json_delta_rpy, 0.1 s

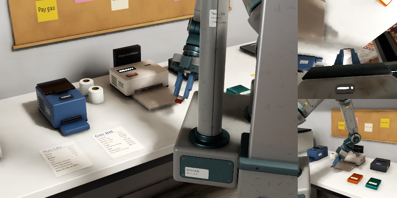R 331 292 842, -55 17 -82, -28 -96 -1, 23. Camera -867 89 1414, 87 22 -44, 24 -97 -1

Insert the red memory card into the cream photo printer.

{"arm": {"position": {"x": 7.5, "y": 4.8, "z": 8.5}, "rotation": {"roll": -0.5, "pitch": -3.0, "yaw": 2.7}, "grip": 0.00}}
